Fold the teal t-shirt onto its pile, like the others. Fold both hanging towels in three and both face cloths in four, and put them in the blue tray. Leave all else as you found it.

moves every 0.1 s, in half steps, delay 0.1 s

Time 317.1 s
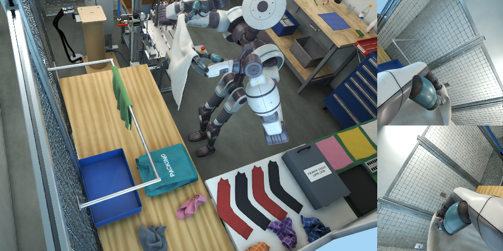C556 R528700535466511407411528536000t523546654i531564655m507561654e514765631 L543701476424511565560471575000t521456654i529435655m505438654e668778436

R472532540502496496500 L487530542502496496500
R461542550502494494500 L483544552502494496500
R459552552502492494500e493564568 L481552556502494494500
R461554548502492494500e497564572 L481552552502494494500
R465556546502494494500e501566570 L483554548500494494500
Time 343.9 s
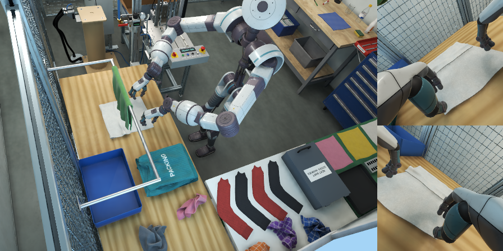C556 R478906573495600497414494450037t521529653i530586655m506586654e536833697 L502904518495600499597505526037t521470653i530414655m505413654e610800457

R500522498 L500520502
R502524500 L500520500
R500524500 L500522500
R500522500 L500522500
R500520500 L498522500
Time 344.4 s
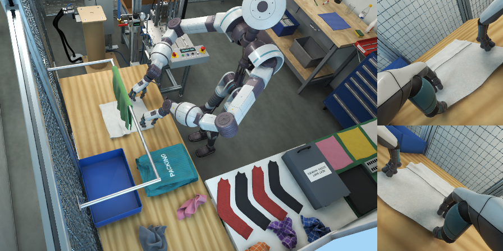C556 R478912573495600497414494450037t521529653i530586655m506586654e538835696 L502910518495600499597505526037t521470653i530414655m505413654e609804458

R500518500 L498518500
R500516500
R498512502 L500512498
R496510502 Lt502500500m501501500
R496508500t502499501 L500510498t502500501
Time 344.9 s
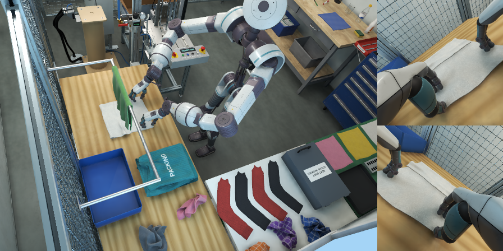C556 R478913573496600497414495449035t520531653i530586655m506586654e538836695 L502911518495600499597505526036t520470653i530414655m505413654e609805459

R496506500t502499501 L500508498t503500501
L498504496
R496504502t502498501 L498504496
Rt503498501
R498504500 Lt503501500
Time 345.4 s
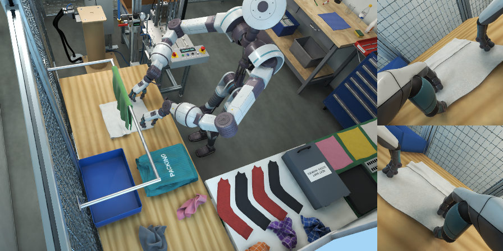C556 R478913573496600497414495449035t521531653i530586655m506586654e538836696 L502911518495600499597505526036t521470653i530414655m506414654e609805459

hold
R500504500
hold
Rt502498500
hold
Rt500504500i500497500m500497500 Lt500497500i500503500m500503500
Rt500506500i500495500m500495500 Lt500495500i500505500m500504500
R500506500i500495500 L500508500i500505500m500504500
R498508500t500506500i500495500m500495500 Lt500495500i500505500m500504500
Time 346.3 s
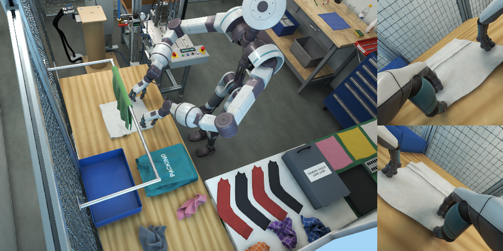C556 R478913573495600497414494449032t522532654i530584655m506584654e538836696 L501911518495600499597505525033t522469653i530416655m506416654e609805459

Rt500505500i500495500m500495500 Lt500495500i500505500m500504500
Rt500505500i500495500m500495500 Li500505500m500505500
Rt500506500i500495500m500495500 Lt500495500i500506500m499505500
Rt500506500i500495500m500495500 L502510498t500495500i500506500m499505500
Rt500506500i500494500m500495500 Lt500495500i500506500m500505500
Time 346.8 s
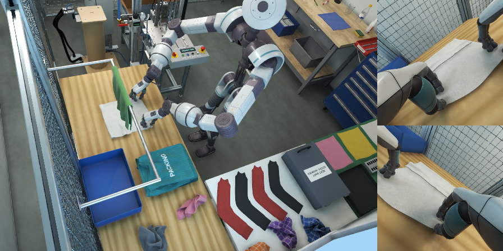C556 R478913573495600497414494450018t521538654i530576655m506577655e538836696 L501911518495600499597505526020t521464653i530423655m506423654e609805459

Rt500507500i500494500m500495500 Lt500494500i500506500m500505500
R498508500t500507500i500494500m500495500 L500508498t500494500i500507500m500505500
Rt500507500i500494500m500495500 Lt500494500i500507500m500505500
Rt500507499i500493500m500494500 Lt500493499i500508499m500506499
Rt501503499i500492499m500494500 L500510498t500493500i500508499m500506500
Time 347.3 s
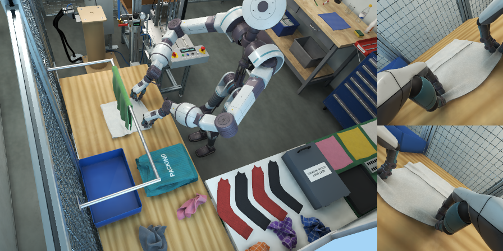C556 R478913573495600497414494450003t521546654i530569655m506569655e538836696 L502911518495600499597505526006t521457654i530432656m506430655e609805459

Ri500495498m500494499 L500510498t500498499m500506499
Rt501507498i500494498m500498499 Li500503499m500506500
R500508502t502519494i500489496m500496497 L500508498t501491498i500507498m500502499
Rt503532489i499482493m501493496 L502508498t502477493i499514495m501505497
Rt505541483i498476489m501489494 Lt504465488i498521491m501508495
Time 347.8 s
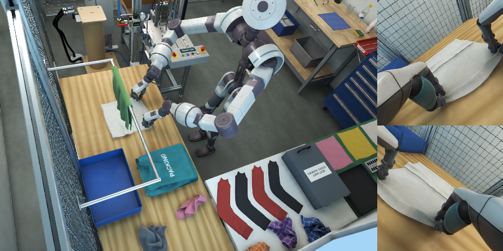C556 R477913572495600497414494450000t521544655i530564655m506565655e538836696 L501911518495600499597505526002t521458654i530437655m505436655e609805459

Lt505461484i498525488m501510494
Lm501509495
R500506502 Lm501509495
hold
R500508502
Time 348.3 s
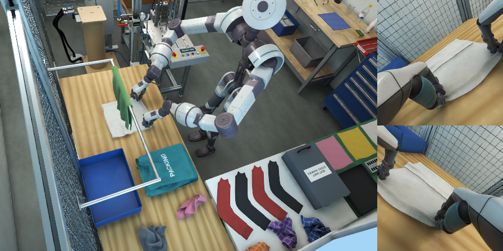C556 R478913573495600497414494450000t520546654i531564655m506565654e538836696 L501911518495600499597505526000t521455654i530435656m506437654e609806459

hold
hold
hold
hold
R500510502 L500510498
hold
hold
hold
hold
L500508496
R500508502
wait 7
R498498502 L500498496
R498488502502500498500 L500486496
R496472500 L496470494
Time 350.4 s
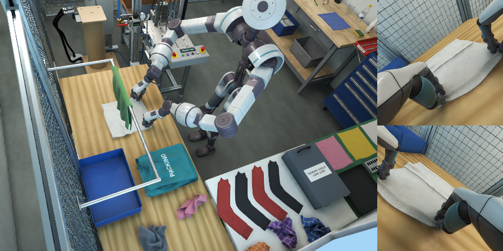C556 R478913573495600497414494450000t520547654i531564655m506565654e538836696 L501911518495600499597505526000t521455654i530435656m506437654e609805458

R494456498 L494458494498500500500
R492452500502498500500 L492452492e498466494
R490458500502498498500 L490456492e496464494
R484460496 L484460490500500498500
R478462492502500498500 L480464486
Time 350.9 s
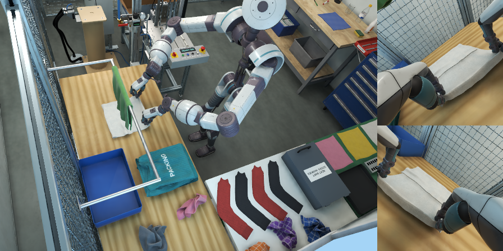C556 R476902572496600498414495449000t520547654i531564655m506564654e535832697 L499900516494600498596506526000t521455654i530435656m506437654e610799457

R474462490502500498500 L476464484500500496500
R472464490502500498500e480476484 L474464484
R476472492 L478472488
R482482496 L484480490
R490492500 L492492494
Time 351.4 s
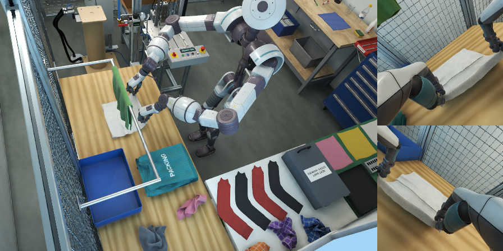C556 R470892569497600499414497449000t520547654i531564655m506564654e531827693 L493890513496600499597504525000t521455654i530435656m506437654e607792457

hold
hold
hold
B504500500
B516500500
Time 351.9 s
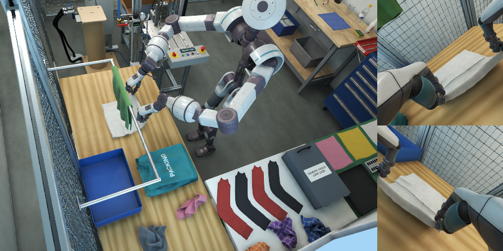C556 R469891569497600499414497449000t520547654i531564655m506564654e531826692 L492889513496600499597504525000t521455654i530435656m506437654e607792457

B532500499
B546500499
B553500499
B552500500
B543500500
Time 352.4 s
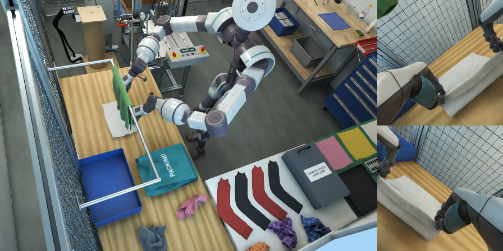C556 R449891561497600499414497449000t520547654i531564655m506564654e515826686 L473890505496600499597504525000t521455654i530435656m506437654e591792450

B528500499
hold
hold
hold
hold
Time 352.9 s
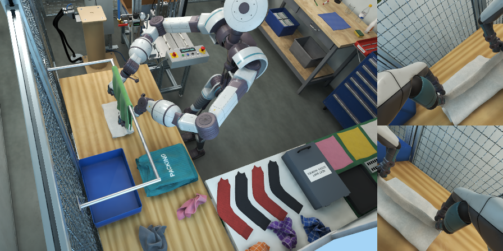C556 R441891558497600499414497449000t520547654i531564655m506564654e503826681 L464889502496600499597504525000t521455654i530435656m506437654e578792445

hold
hold
hold
hold
hold
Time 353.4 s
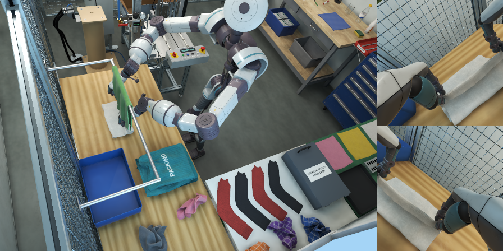C556 R440891558497600499414497449000t520547654i531564655m506564654e503826681 L464889502496600499597504525000t521455654i530435656m506437654e579792445

hold
R498502500 L498502500
hold
R498500500 L500500498
hold
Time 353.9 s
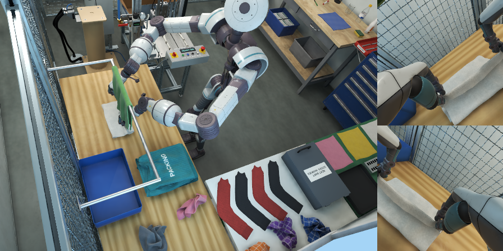C556 R440891558497600499414497449000t520547654i531564655m506564654e503826681 L464889502496600499597504525000t521455654i530435656m506437654e578792445

hold
hold
hold
hold
R500500502
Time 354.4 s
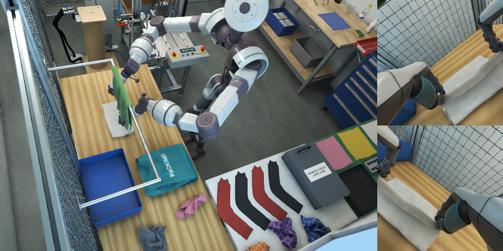C556 R441891558497600499414497449000t520547654i531564655m506564654e503826681 L464889502496600499597504525000t521455654i530435656m506437654e579792445

R500494502e514524500
R498494502e526548494
Re532560490
R500502500500500502500e532560488
Re534558484
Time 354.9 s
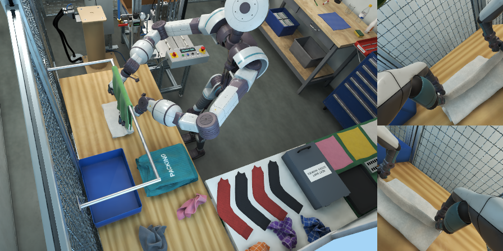C556 R441890558497600499414497449000t520547654i531564655m506564654e507834680 L464889502496600499597504525000t521455654i530435656m506437654e579792445

Re536558480
R498498500e536558476
Re538560472
Re538558468
Re538552468
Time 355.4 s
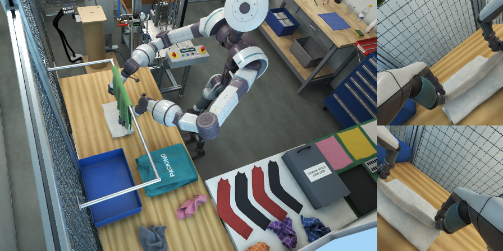C556 R441890558497600498414497449000t520547654i531564655m506564654e517850674 L464889502496600499597504525000t521455654i530435656m506437654e579792445

hold
Re510514490
hold
hold
hold
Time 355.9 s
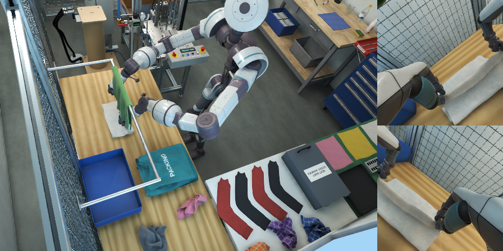C556 R440890558497600499414496450000t520547654i531564655m506564654e522857670 L464889502496600499597504525000t521455654i530435656m506437654e579792445

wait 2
L500498500e508514498
L498496500e518536496
Le524552496
L500500498500500502500e526558498
Le526558500
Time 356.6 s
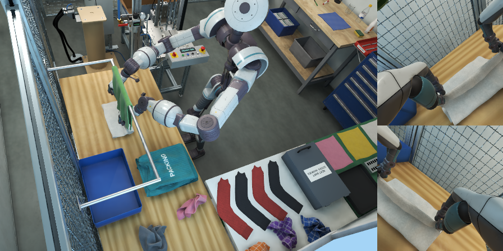C556 R440890558497600499414496450000t520547654i531564655m506564654e522857670 L464888502497600499597504525000t521455654i530435656m506437654e581798445

Le524558504
Le522558508
Le522558510
L500502500e520558512
L502504502e520558514
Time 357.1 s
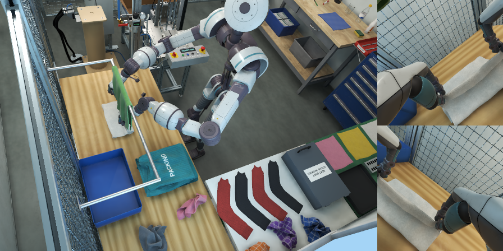C556 R440890558497600499414496449000t520547654i531564655m506564654e522857670 L464888502496600499597504525000t521455654i530435656m506437654e587813446

Le520558516
Le518556520
Le518556522
Le514550520
hold
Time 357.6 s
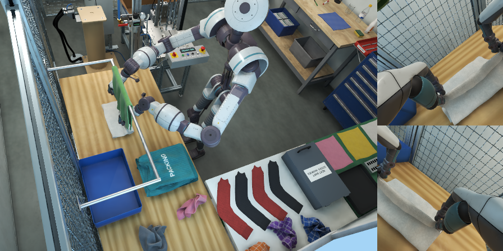C556 R440890558497600499414496449000t520547654i531564655m506564654e522857670 L464888502496600499597504525000t521455654i530435656m506437654e592828451

hold
hold
hold
hold
hold
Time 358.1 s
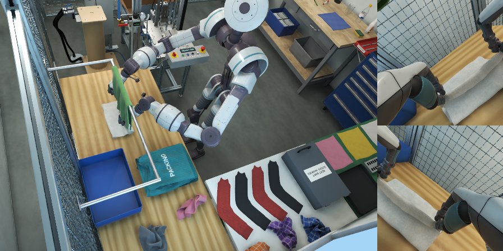C556 R440890558497600499414496449000t520547654i531564655m506564654e522857670 L464888502496600499597504525000t521455654i530435656m506437654e593831452

hold
R492502496 L492502494500500498500
R482504490500498498500 L482504490500500496500
R470508484502498496500 L470508484502500496500
R462512482502500494500 L462512480502500494500
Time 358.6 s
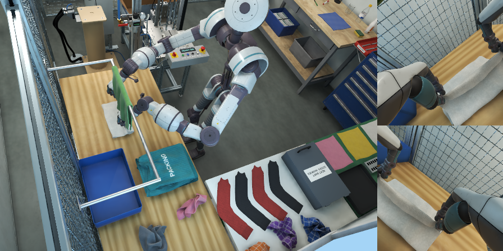C556 R438890557498600499414497449000t520547654i531564655m506564654e521857668 L462888501497600499597503525000t521455654i530435656m506437654e592831453

R462516482504500494500 L460518480502500494500
R462518482504500494500 L460518482500500494500
R464522482502500496500 L464522482500500494500
R466524484502500496500 L466524484502500494500
R468530486 L468530484
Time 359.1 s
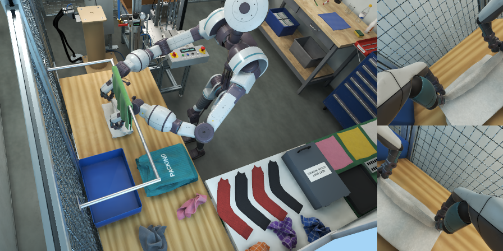C556 R429895552503600502414504449000t520547654i531564655m506564654e516854658 L452894496504600501597496525000t521455654i530435656m506437654e583830458

R470532488502500498500 L470532486500500498500
R476538490 L476538490
R478536492500500500500 L480538492500500498500
R484532494500500500500 L484532492
R488522496 L488522494
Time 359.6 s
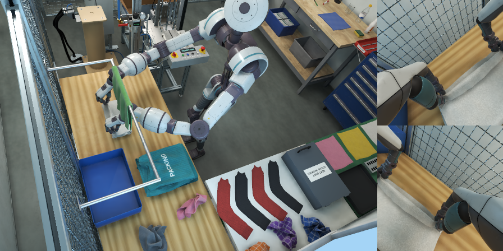C556 R422905548506600503414507449000t520547654i531564655m506564654e514853649 L445903493507600502597493525000t521455654i530435656m506437654e577832464

R494512498500500500500 L496512498
hold
hold
hold
hold
